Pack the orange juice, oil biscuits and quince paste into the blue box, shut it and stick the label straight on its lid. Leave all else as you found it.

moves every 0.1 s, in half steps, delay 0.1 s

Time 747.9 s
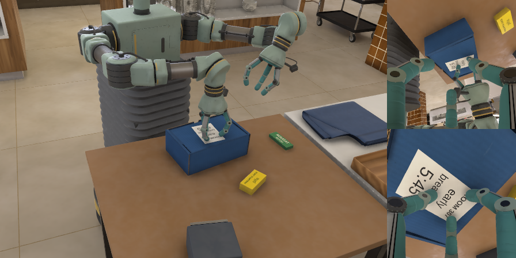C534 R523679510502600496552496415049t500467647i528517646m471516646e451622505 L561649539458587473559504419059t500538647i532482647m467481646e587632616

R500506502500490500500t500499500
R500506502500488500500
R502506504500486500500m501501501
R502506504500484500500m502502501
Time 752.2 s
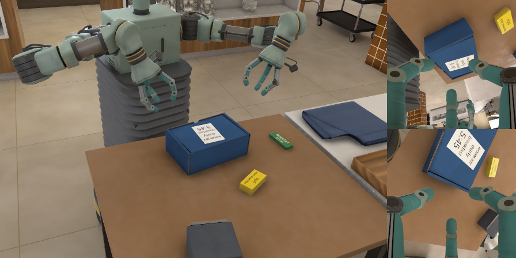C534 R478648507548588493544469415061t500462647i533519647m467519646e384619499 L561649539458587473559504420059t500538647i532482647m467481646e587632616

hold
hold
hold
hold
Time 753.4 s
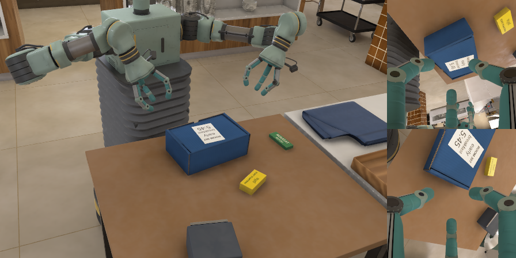C534 R477647507549587493544469415061t500462647i533519647m467519646e383619499 L561649539458587473559504419059t500538647i532482647m467481646e587632616

done
